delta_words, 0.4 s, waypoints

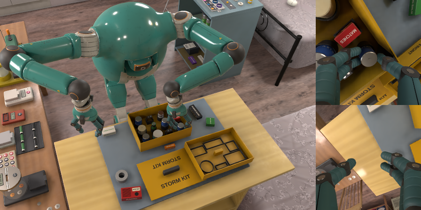R -240 985 691, 0 100 -1, 100 0 -10, 47, tips 0 -33 146, 12 31 147, -12 31 147. L 140 1128 827, 24 97 -8, 92 -25 -30, 27, tips 0 23 146, 12 -21 146, -12 -21 147. Base. Camera 1893, 2 76 64, 100 -3 0

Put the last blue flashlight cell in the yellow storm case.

R right 54 down 13 away 8 ccw 5 open 6t500498500i500504500m500504500 L right 15 up 43 near 12 tipaway 4 cw 12 tipleft 2 open 5t500503499i500498500m500498500 B500500500
